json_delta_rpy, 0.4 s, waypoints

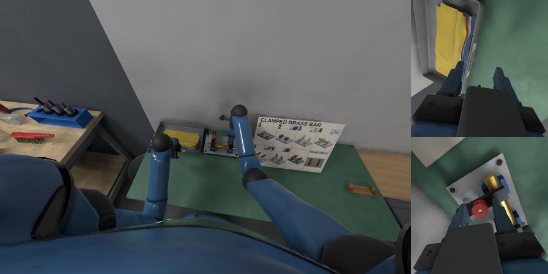R 602 -77 929, 0 0 -100, -95 32 0, 48. L 445 220 973, 37 0 -93, -92 -8 -37, 58. Base. Head 9 54. Camera 103 11 1621, 57 9 -81, 15 -99 0

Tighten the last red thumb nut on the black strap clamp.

{"right": {"position": {"x": -0.3, "y": -0.1, "z": 7.8}, "rotation": {"roll": 0.0, "pitch": -0.1, "yaw": -0.1}}, "left": {"position": {"x": -0.2, "y": -0.5, "z": 0.0}}, "base": {"forward": 0.0, "left": 0.1, "turn_left": 0.0}}
